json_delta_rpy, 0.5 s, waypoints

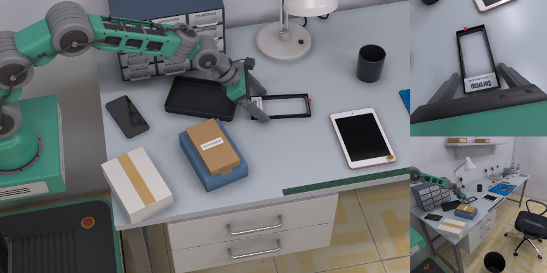R 755 54 19, 58 -9 -81, -16 -99 0, 93. Camera 435 -1204 1474, 7 63 -78, 98 -18 -5

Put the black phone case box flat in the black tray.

{"arm": {"position": {"x": 46.5, "y": -7.7, "z": -1.9}, "rotation": {"roll": 3.2, "pitch": 19.8, "yaw": 0.8}, "grip": 0.86}}
